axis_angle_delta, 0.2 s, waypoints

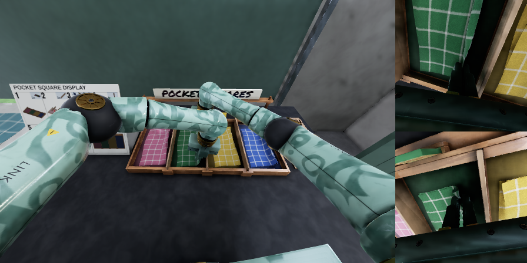R 630 -78 835, 5 21 -98, -16 -96 -21, 7. L 466 -54 832, 4 22 -97, -18 -96 -22, 2. Base. Head -8 47. Camera 169 -11 1314, 68 -9 -73, -14 -99 0

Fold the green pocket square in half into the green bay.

right position: 0.1 0.0 0.4; gripper: 2.1
left position: 0.1 0.0 0.3; gripper: 2.1
base: 0.0 0.0 0.0
head: -0.1 0.0
